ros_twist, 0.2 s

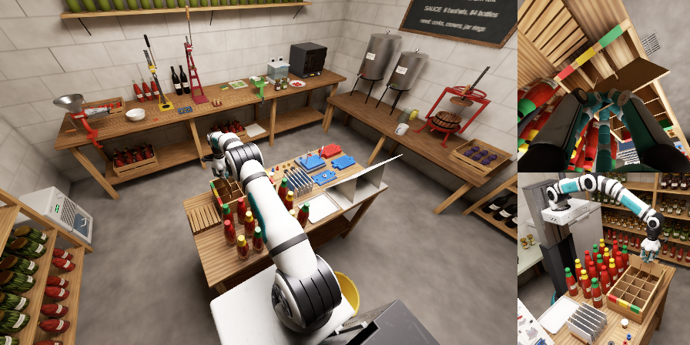R 758 -28 217, -8 -1 -100, 0 -100 1, 10, tips 0 -10 145, 10 -3 147, 8 13 146, -8 12 147, -10 -3 147. Base. Camera 16 148 1010, 61 -33 -72, -47 -88 0

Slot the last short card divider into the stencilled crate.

twist: {linear: {x: -0.004, y: 0.001, z: -0.017}, angular: {x: -0.02, y: -0.07, z: 0.00}}
gripper: {position: 0.000}
thumb: {thumb_x: 0.000, thumb_y: 0.000, thumb_z: 0.000}
index: {index_x: 0.000, index_y: 0.000, index_z: 0.000}
middle: {middle_x: 0.000, middle_y: 0.000, middle_z: 0.000}
ring: {ring_x: 0.000, ring_y: 0.000, ring_z: 0.000}
little: {little_x: 0.000, little_y: 0.000, little_z: 0.000}
cmd_vel: {linear: {x: 0.000, y: 0.000}, angular: {z: 0.00}}
